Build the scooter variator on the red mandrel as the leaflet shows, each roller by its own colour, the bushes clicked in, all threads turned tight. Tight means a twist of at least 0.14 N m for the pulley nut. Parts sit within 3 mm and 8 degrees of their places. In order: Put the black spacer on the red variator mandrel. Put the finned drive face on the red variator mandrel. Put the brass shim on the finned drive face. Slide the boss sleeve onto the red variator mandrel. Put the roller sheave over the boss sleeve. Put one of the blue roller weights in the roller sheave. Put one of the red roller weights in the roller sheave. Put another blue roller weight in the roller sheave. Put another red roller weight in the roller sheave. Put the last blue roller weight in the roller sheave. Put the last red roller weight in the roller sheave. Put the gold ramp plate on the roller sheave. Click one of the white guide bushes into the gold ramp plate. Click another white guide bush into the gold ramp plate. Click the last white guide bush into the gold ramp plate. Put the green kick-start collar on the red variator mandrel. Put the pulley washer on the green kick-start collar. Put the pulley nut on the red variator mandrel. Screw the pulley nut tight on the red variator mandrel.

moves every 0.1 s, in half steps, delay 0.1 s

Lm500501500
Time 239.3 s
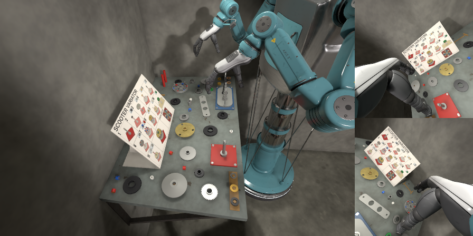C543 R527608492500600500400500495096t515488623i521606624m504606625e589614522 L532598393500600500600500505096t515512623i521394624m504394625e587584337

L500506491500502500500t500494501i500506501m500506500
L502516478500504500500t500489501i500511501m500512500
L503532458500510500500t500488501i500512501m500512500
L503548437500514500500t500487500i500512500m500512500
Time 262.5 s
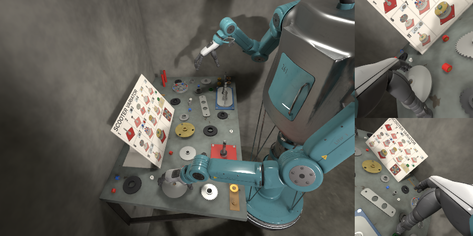C543 R528629491500600500400500495096t515488623i521606624m504606625e606625510 L478685346496600501598504479096t515515622i521386619m504390623e571621322

Lt500494502
Lt500494502
Lt500496501i500503501m500503500
Lt500488503i500508503m500506501
Lt500478504i500514504m500510501
Lt500476504i499514504m500510502
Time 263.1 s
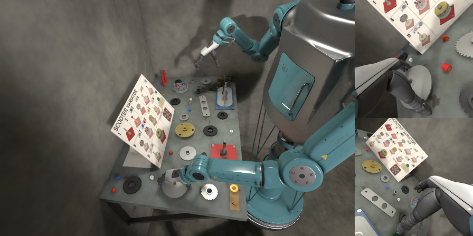C543 R528629491500600500400500495096t515488623i521606624m504606625e606625510 L478685346496600501598504479096t515510624i521389620m504391623e571621322

hold
hold
L500488500
L500474500
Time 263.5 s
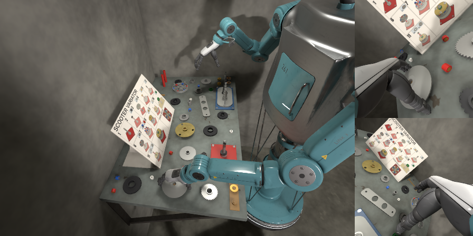C543 R528629491500600500400500495096t515488623i521606624m504606625e606625510 L478684346496600501598504479096t515509624i521389620m504391624e571621321

L501456502
L505440504
L516424510
L533416519500504500500
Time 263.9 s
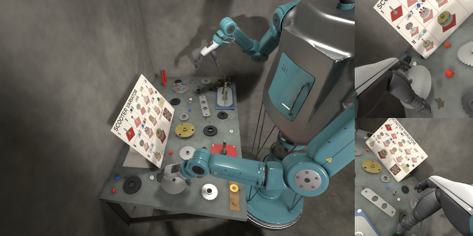C543 R528629491500600500400500495096t515488623i521606624m504606625e606625510 L479673347496600501598504479096t515509624i521389620m504391624e573621317

L553426533500506500500
L571444544500508500500
L583464551500510500500e539514475
L590478555501510497500
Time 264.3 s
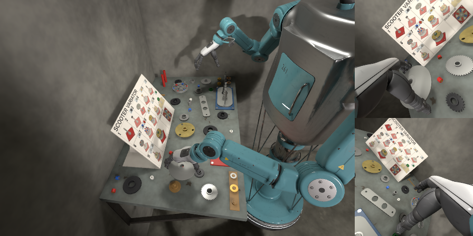C543 R528629491500600500400500495096t515488623i521606624m504606625e606625510 L493660356495600501596505474096t515509624i521389620m503391624e580623311

L591484556501510497500
L591486556502510499500
L591486556500510500500
L591486556499510498500
